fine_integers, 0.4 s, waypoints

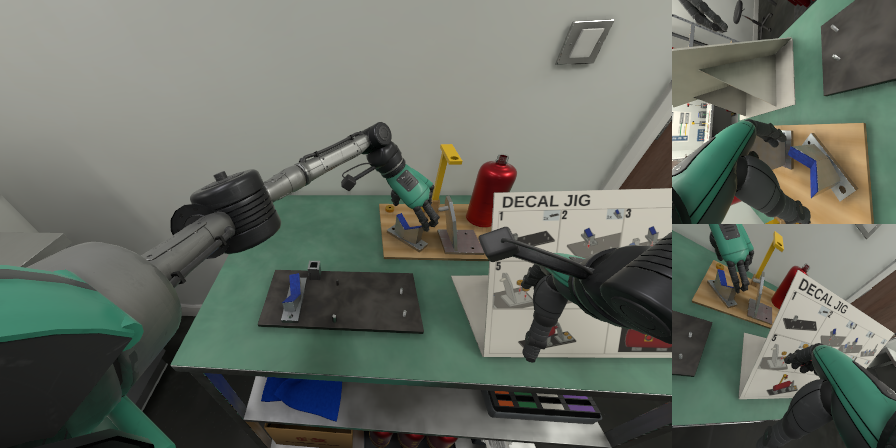R 424 -75 176, 0 0 -100, 100 0 0, 96, tips 15 -12 123, 21 106 124, 4 106 125, -13 107 122, -28 104 102. L 674 161 103, 47 -3 -88, 35 93 15, 91, tips 15 6 124, 24 -99 125, 6 -100 125, -10 -40 66, -21 -39 59. Base. Head 30 34. Camera 119 44 517, 66 41 -63, 49 -87 -5
42412,-7510,17573,-22212,-22210,4,9600,1499,-1205,12306,2110,10565,12424,397,10633,12532,-1252,10669,12163,-2813,10437,10222,67400,16132,10258,5192,25986,880,9071,1545,618,12443,2396,-9921,12535,633,-9984,12524,-961,-4009,6599,-2142,-3877,5947,0,0,0,5194,6010

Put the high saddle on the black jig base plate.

42404,-7512,17572,-22213,-22209,2,9600,1492,-1200,12307,2112,10562,12425,393,10631,12533,-1256,10666,12164,-2815,10434,10224,67527,16575,7289,5094,25958,965,7508,1499,-205,12453,2389,-9027,12541,629,-9131,12522,-966,-4010,6576,-2144,-3921,5932,3,-1,0,5203,6010
